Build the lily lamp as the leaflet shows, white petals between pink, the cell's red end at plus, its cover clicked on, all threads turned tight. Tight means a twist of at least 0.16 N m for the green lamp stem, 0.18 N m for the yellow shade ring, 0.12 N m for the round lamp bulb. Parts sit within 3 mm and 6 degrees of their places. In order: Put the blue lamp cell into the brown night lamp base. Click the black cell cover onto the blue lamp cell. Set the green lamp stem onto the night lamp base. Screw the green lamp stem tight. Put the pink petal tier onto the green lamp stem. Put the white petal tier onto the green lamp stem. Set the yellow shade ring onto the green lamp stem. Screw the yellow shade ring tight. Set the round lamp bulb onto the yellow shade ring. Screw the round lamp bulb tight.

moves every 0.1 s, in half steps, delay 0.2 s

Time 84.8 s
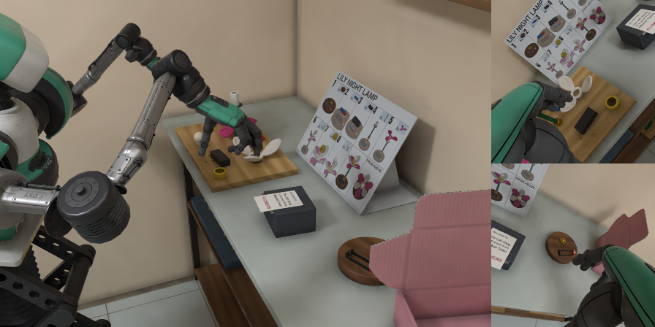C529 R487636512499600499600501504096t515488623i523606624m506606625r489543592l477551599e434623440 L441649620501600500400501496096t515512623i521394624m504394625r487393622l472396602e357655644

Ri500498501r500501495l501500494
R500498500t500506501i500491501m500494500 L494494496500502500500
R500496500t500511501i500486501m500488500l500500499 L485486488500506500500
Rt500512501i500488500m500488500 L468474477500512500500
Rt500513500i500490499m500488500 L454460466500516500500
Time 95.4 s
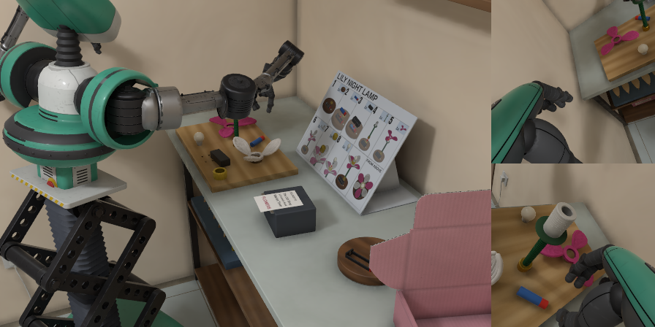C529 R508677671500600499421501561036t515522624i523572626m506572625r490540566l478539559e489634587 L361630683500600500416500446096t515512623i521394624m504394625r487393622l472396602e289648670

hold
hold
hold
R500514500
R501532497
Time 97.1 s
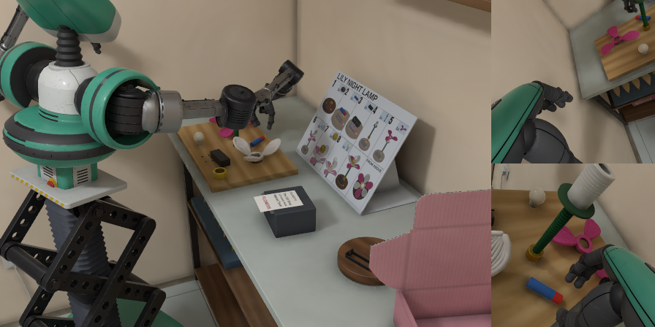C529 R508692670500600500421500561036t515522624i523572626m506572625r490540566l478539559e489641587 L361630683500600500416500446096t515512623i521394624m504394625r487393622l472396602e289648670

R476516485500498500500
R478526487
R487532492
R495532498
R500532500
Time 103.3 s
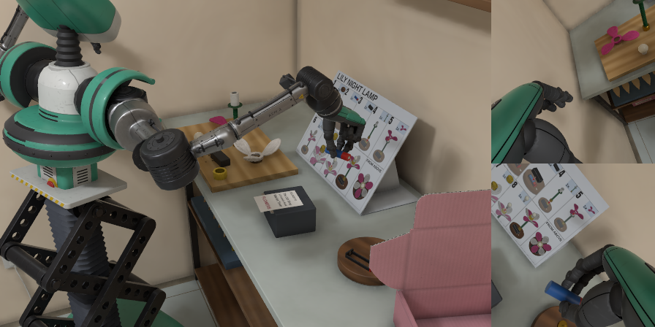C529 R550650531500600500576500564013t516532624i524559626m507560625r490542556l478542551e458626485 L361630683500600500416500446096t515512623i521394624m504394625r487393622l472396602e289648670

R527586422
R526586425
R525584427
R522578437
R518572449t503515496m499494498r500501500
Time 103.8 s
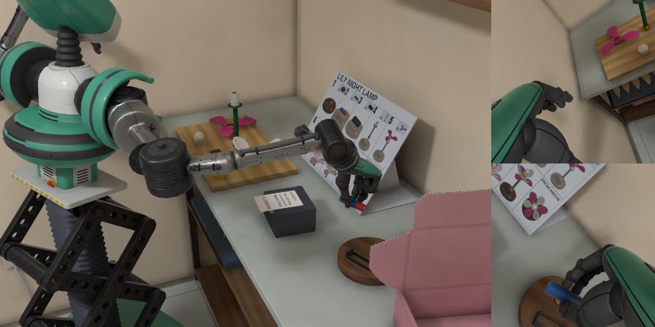C529 R556673512500600500577500564013t516532624i524559626m507560625r490542556l478542551e457630485 L361630683500600500416500446096t515512623i521394624m504394625r487393622l472396602e289648670

R511556471
R503540486
R501520497
hold
hold
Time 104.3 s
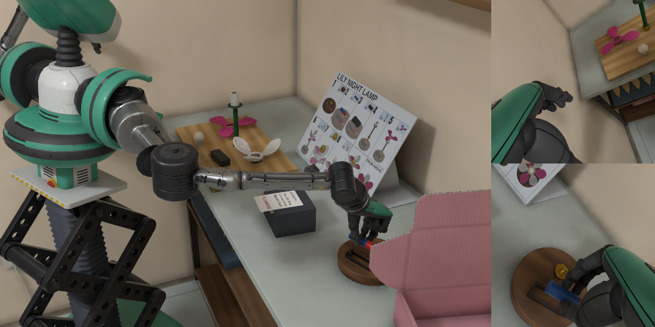C529 R560689501500600500577500564013t516532625i524559626m506560625r490543556l478542551e461633487 L361630683500600500416500446096t515512623i521394624m504394625r487393622l472396602e289648670

hold
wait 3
R499498503
hold
hold
hold
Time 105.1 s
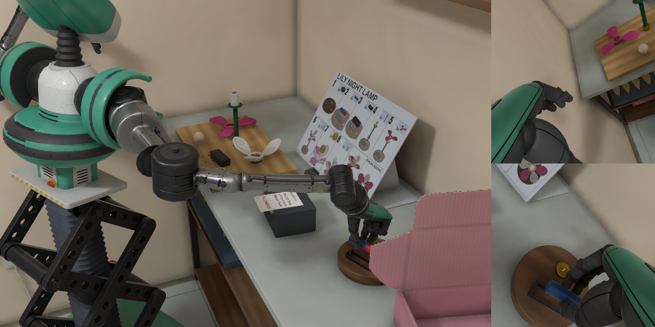C529 R560690501500600500577500564013t516532625i524559626m506560625r490543556l478542551e461634487 L361630683500600500416500446096t515512623i521394624m504394625r487393622l472396602e289648670

R501512502
R502526506
R503536508
R502536506
R501532502
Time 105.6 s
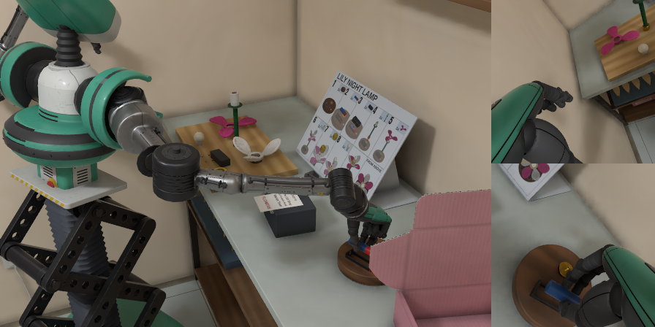C529 R560693502500600500577500564013t516532625i524559626m506560625r490543556l478542551e461634487 L361630683500600500416500446096t515512623i521394624m504394625r487393622l472396602e289648670

R500526500
R500520500
R500518500
R500512500
hold
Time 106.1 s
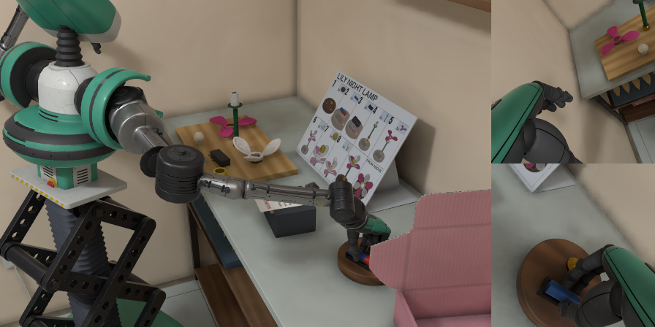C529 R560701502500600500577500564013t516532625i524559626m506560625r490543556l478542551e463635488 L361630683500600500416500446096t515512623i521394624m504394625r487393622l472396602e289648670

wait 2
R500502500t501508498i499495499m500498499
R500500500t500501500i500501500m500500501
Rt500499500m500501500
R500496500t500499500i500502500m500502500
R500484500t500498500i500502500m500503500
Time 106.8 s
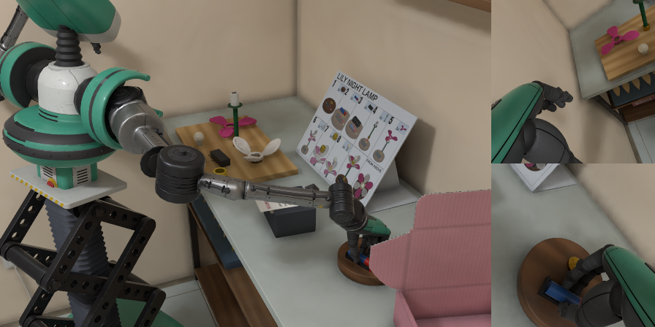C529 R560701502500600500577500564015t516530625i524560626m506560626r490543556l478542551e463636488 L361630683500600500416500446096t515512623i521394624m504394625r487393622l472396602e289648670

R498470501t500497500i500503500m500504500
R498454505t500493500i500509500m500508500r500500503l500500502
R495442517t499489500i500514500m500513500r500500504l500499504
R491432539500502500500t499490500i499513500m500512500r500499504l501497504e486492490
R486426562r500496505l501498505e481486490
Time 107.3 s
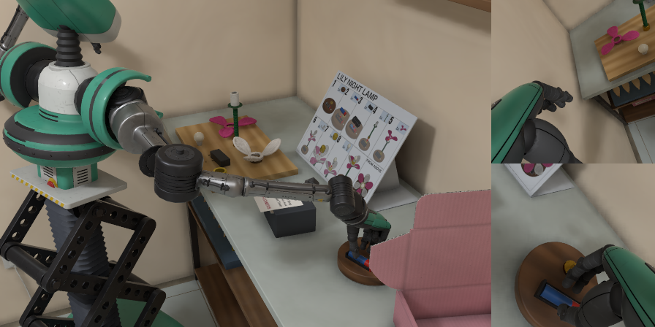C529 R560694503500600500577500564026t516525625i524566626m506567625r490543558l478542552e461634487 L361630683500600500416500446096t515512623i521394624m504394625r487393622l472396602e289648670

R484420578500504500500r500497504l500500503e484484491
R481420581r500499504l500500503e492478495
R481418583500504500500r500500502
R481420583501504502500r500500502
R481418583501504502500l501500501
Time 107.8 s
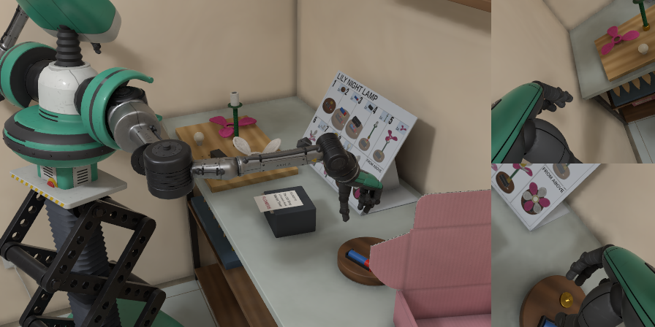C529 R557677518500600500578500562045t515517625i523577626m506577625r490540564l478540558e458631485 L361630683500600500416500446096t515512623i521394624m504394625r487393622l472396602e289648670

R481420583500504500500
R479420584500504500500r500501501
R477422585500504500500
R470428587
R460438589500504500500e530498519
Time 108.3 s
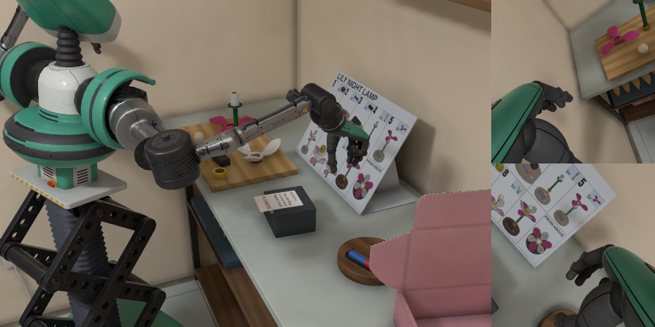C529 R553657539500600500580500559045t515517625i523577626m506577625r490540566l479539559e461626487 L361630683500600500416500446096t515512623i521394624m504394625r487393622l472396602e289648670

R447452589500504500500e525502516
R439462590500504500500
R429478587500504500500
R422488585
R418496585501504502500
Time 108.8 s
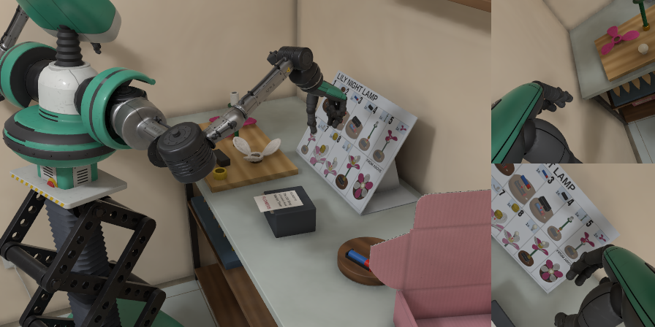C529 R540642564500600499582500557045t515517625i523577626m506577625r490540566l479539559e468624492 L361630683500600500416500446096t515512623i521394624m504394625r487393622l472396602e289648670

R417498583
R417500583500504500500
R417502583500504500500
R417500583
R417498583501502502500
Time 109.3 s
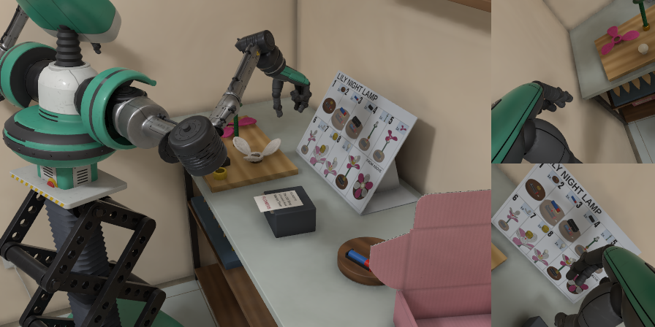C529 R522641583500600499584500554045t515517625i523577626m506577625r490540566l479539559e473623495 L361630683500600500416500446096t515512623i521394624m504394625r487393622l472396602e289648670

R417500583500504500500
R415500584
R417500583500504500500e562496601
R417498583e555494612
R417498583502504499500e546490622
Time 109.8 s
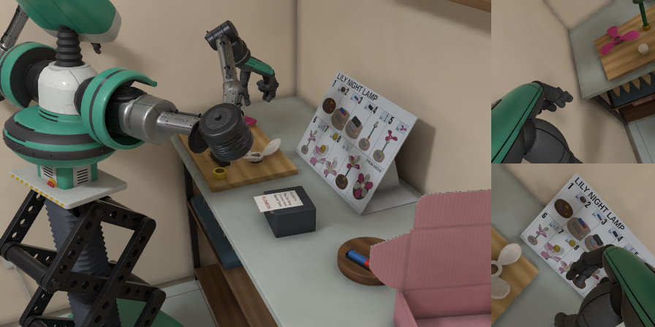C529 R501642604500600499586500552045t515517625i523577626m506577625r490540566l479539559e488624512 L361630683500600500416500446096t515512623i521394624m504394625r487393622l472396602e289648670

R417506581e534492630
R419518581500504500500e524490625
R425536576e510480611
R440564562500502500500e503480578
R455586546e500500553
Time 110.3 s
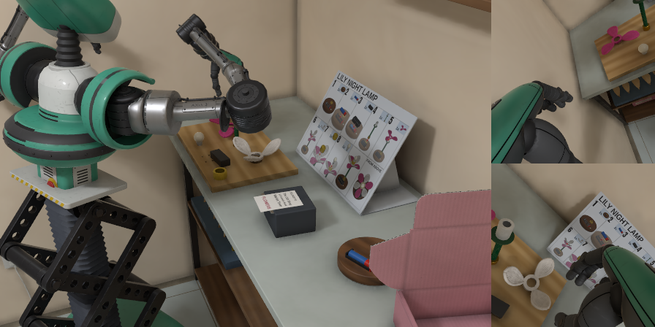C529 R481643625500600500587500549045t515517625i523577626m506577625r490540566l479539559e499621542 L361630683500600500416500446096t515512623i521394624m504394625r487393622l472396602e289648670

R472604527e501526532
R484614514e502542516
R492616507e502546506
R496612506503502501500e499546504
R496602506e499542504
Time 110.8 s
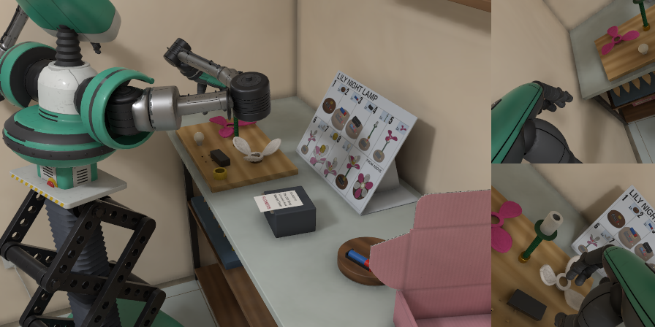C529 R470665636500600499588500548045t515517625i523577626m506577625r490540566l479539559e499623556 L361630683500600500416500446096t515512623i521394624m504394625r487393622l472396602e289648670

R497588503
R498568501
R500544500
R500522500
hold
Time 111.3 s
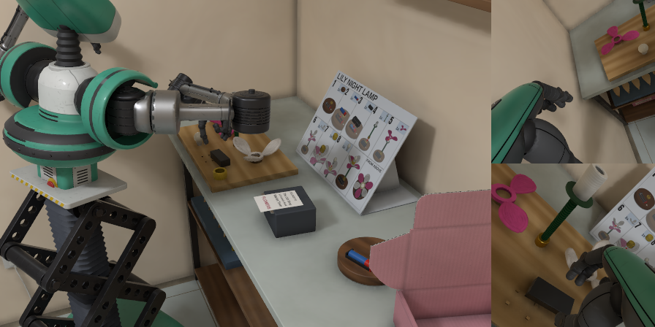C529 R470689637500600500588500547045t515517625i523577626m506577625r490540566l479539559e499633557 L361630683500600500416500446096t515512623i521394624m504394625r487393622l472396602e289648670

hold
hold
hold
R504508501
R510520503
R512532504
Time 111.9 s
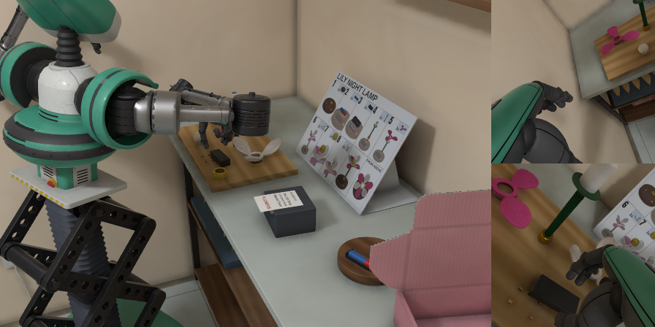C529 R470692637500600500588500547045t515517625i523577626m506577625r490540566l479539559e499635557 L361630683500600500416500446096t515512623i521394624m504394625r487393622l472396602e289648670

R510536503
R505536502
R500534500
R500530500
R500524500e498504505
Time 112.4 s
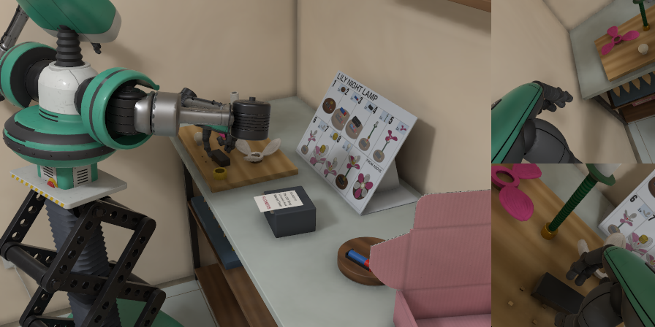C529 R472700638500600500588500547045t515517625i523577626m506577625r490540566l479539559e498638557 L361630683500600500416500446096t515512623i521394624m504394625r487393622l472396602e289648670

R500512500
R500504500
hold
hold
hold
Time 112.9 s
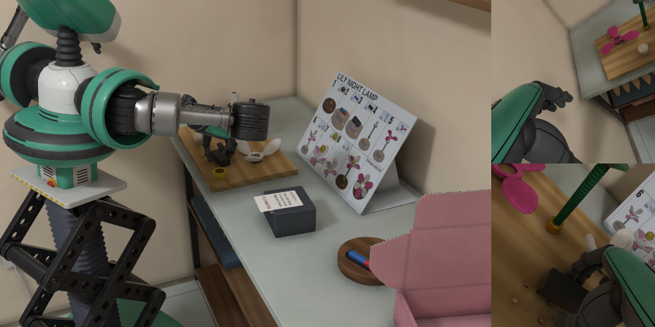C529 R472704638500600500588500547045t515517625i523577626m506577625r490540566l479539559e498639558 L361630683500600500416500446096t515512623i521394624m504394625r487393622l472396602e289648670

Rt500507500i500494500m500495500
hold
Rt500507500i500494500m500495500
Rt500506500i500493500m500495500
Rt500506499i500498499m500495500
Rt500507499i500499499m500495500
Rt500505498i500496499m500499499r500500499
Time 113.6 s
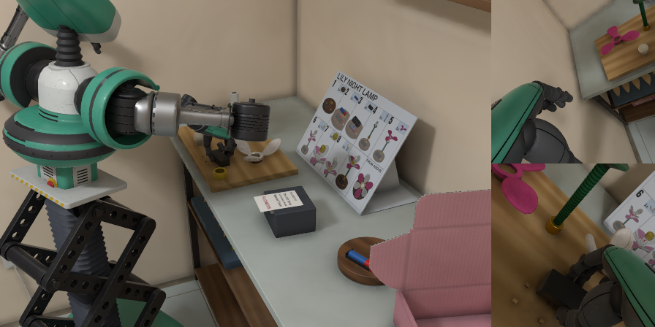C529 R472704638500600500588500547031t515525625i524570626m506570626r490540566l479539559e498639558 L361630683500600500416500446096t515512623i521394624m504394625r487393622l472396602e289648670

Rt501509498i500493499m500497498r500500498l500500499
Rt501513496i499490498m500494497r500500497l500500497
Rt501513497i499491498m500494498r500500497
R500492500r500500497
R500478500r500500497l501501498
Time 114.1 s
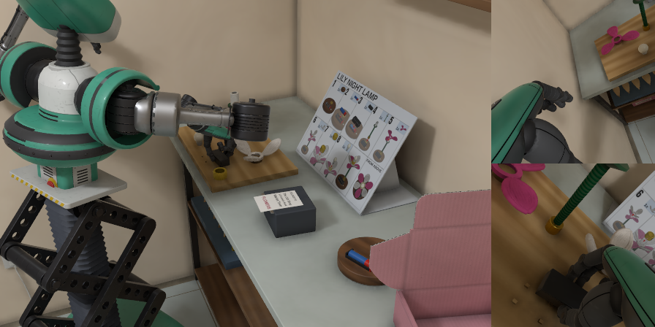C529 R472704638500600500588500547029t515526624i524569626m506570625r490540564l479540557e498639558 L361630683500600500416500446096t515512623i521394624m504394625r487393622l472396602e289648670

R499454498r500500497l501501498
R501430497
R503408497r500501497l500500498
R504394494e504452492
R504386494e504448492
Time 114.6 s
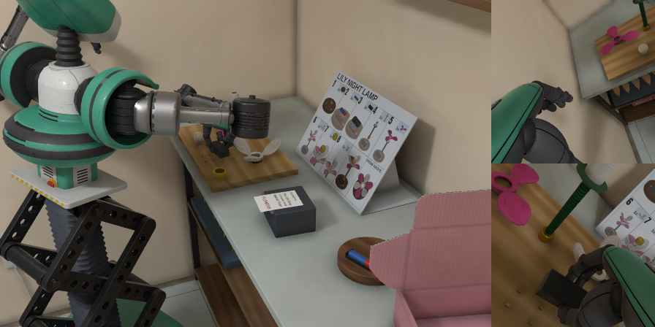C529 R472694638500600500588500547029t515526624i524569626m506569625r490540560l479540555e498636556 L361630683500600500416500446096t515512623i521394624m504394625r487393622l472396602e289648670

R504382494r500501498l500501498e502450493
R504382494498500501500e501454496
R505382492e499454496
R515388484r499501499l500501499e498460484
R530394470e497464463
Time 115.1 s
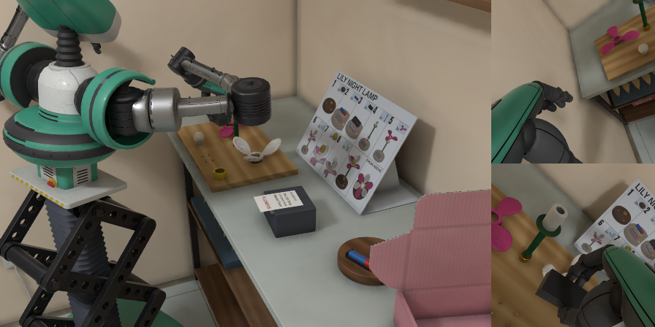C529 R473665636500600500588500547029t515526624i524569626m506569625r490542557l478541552e499625554 L361630683500600500416500446096t515512623i521394624m504394625r487393622l472396602e289648670

R546412451498498501500e496476436
R562436435e494492407
R575464424500496500500
R581484418500496500500
R582494415500496500500
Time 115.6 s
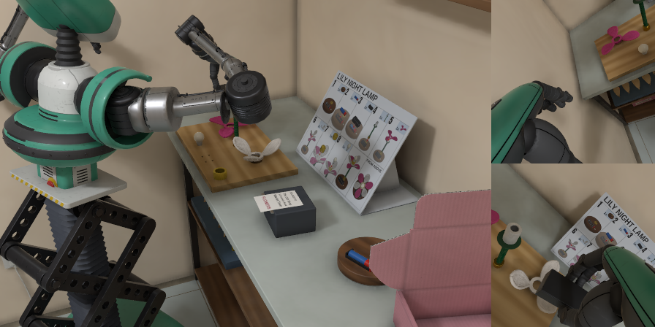C529 R485643623500600500587500549029t515526624i524569626m506569625r490542556l478542551e497618536 L361630683500600500416500446096t515512623i521394624m504394625r487393622l472396602e289648670

R580500416498496501500
R580500416
R583500417499496498500
R583500417
R582500415500496500500
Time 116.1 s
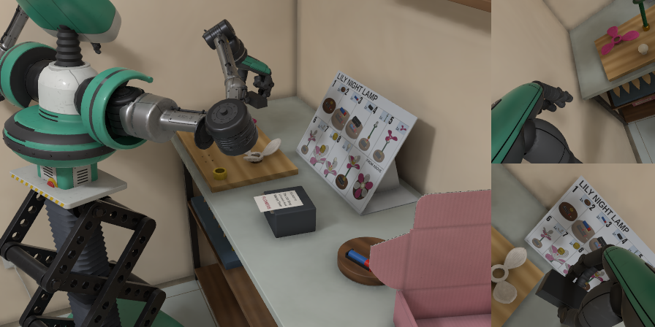C529 R503642604500600500586501551029t515526624i524569626m506569625r489542556l478542551e489623514 L361630683500600500416500446096t515512623i521394624m504394625r487393622l472396602e289648670

R580498416e452516443
R582498415500496500500
R581500418
R583502417500496500500
R580502416500496500500
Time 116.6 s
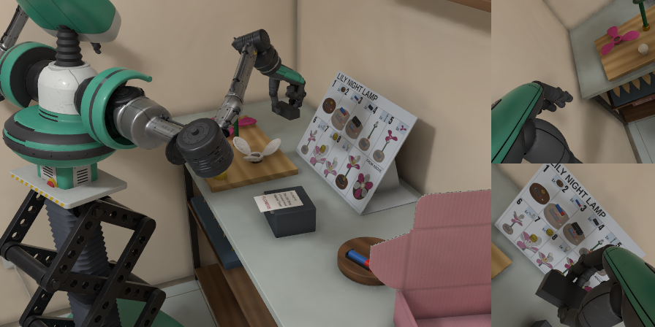C529 R524642583500600500584500554029t515526624i524569626m506569625r489542556l478542551e476626497 L361630683500600500416500446096t515512623i521394624m504394625r487393622l472396602e289648670

R579502414499496498500
R574512411499496498500e483508487
R567522410500496500500e483514487
R558536407500496500500
R548546408500496500500
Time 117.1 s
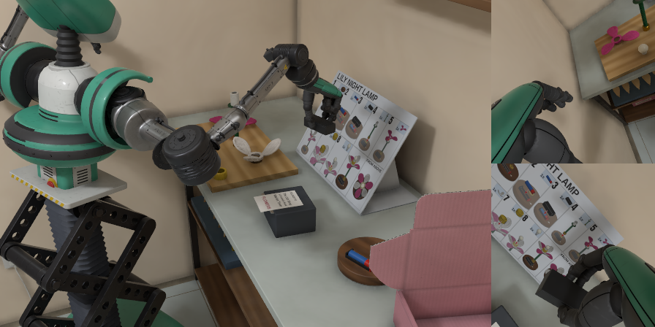C529 R545645558500600500582500557029t515526624i524569626m506569625r489542556l478542551e468628491 L361630683500600500416500446096t515512623i521394624m504394625r487393622l472396602e289648670

R537560408499496498500
R527566409499496498500
R519572410500496500500
R517574411500496500500e476518487
R517574413500496500500e482520492
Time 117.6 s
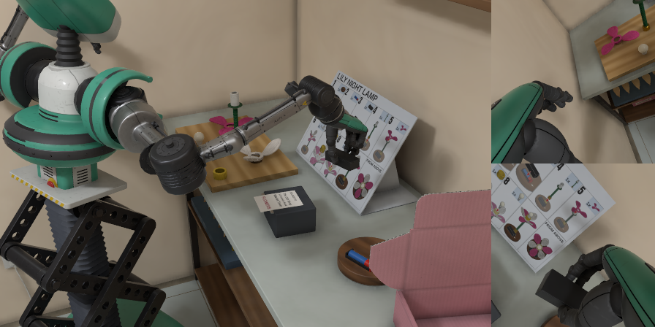C529 R553658537500600500580500560029t515526624i524569626m506569625r489542556l478542551e463630488 L361630683500600500416500446096t515512623i521394624m504394625r487393622l472396602e289648670

R519574412e490518495
R517574413500496500500e490516497
R517572413499496498500t503513497r500501499
R516570420499496498500
R513566431
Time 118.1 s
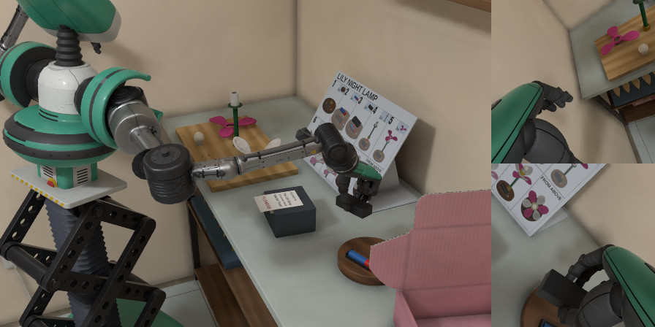C529 R557677515500600500578500563029t515526624i524569626m506569625r489542556l478542551e458634486 L361630683500600500416500446096t515512623i521394624m504394625r487393622l472396602e289648670

R511558454500498500500
R504546477
R502528495
hold
Rt501513497
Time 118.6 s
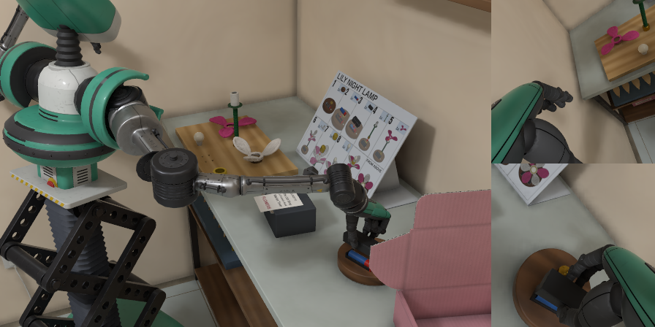C529 R560691503500600500577500564029t516526625i524569626m506569625r490543556l478542551e460637487 L361630683500600500416500446096t515512623i521394624m504394625r487393622l472396602e289648669

hold
R497500499
R499502498
R501510497502496499500
R502516499502492499500
R502522499503492501500
